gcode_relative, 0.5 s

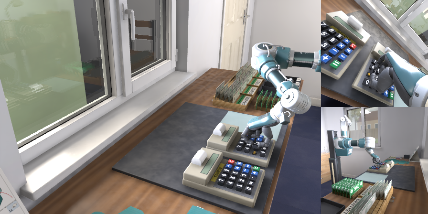R 439 26 831, 1 -1 -100, 94 -34 1, 8, tips 18 30 107, 18 61 108, 7 45 63, -10 43 56, -22 41 51. Base. Camera 656 982 1413, 13 -90 -42, -99 -13 -1

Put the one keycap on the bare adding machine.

G91 G1 X-1.9 Y1.7 Z-7.5 A0.0 B0.0 C-0.4 S0.0
